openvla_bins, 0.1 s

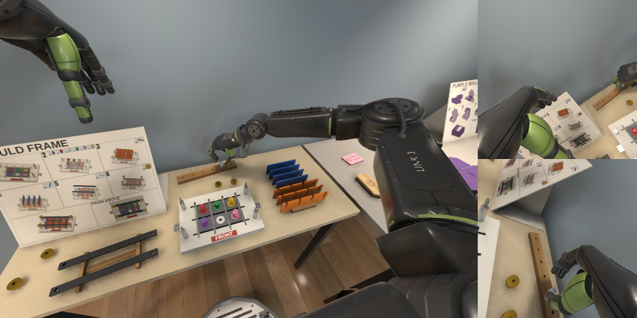R -67 5 654, -11 63 76, -95 -30 11, 31, tips 15 24 125, 23 70 125, 6 70 126, -10 40 66, -22 39 60. L -245 -102 288, 0 74 68, 29 65 -70, 96, tips 15 12 123, 21 -106 124, 4 -106 125, -13 -107 122, -28 -104 102. Base. Camera 544, 0 -74 -68

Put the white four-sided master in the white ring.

127 126 131 132 120 117 81 128 128 128 128 128 128 128 128 128 128 128 128 128 128 128 128 128 128 128 128 128 255 128 128 128 128 128 128 128 128 128 128 128 128 128 128 128 128 128 128
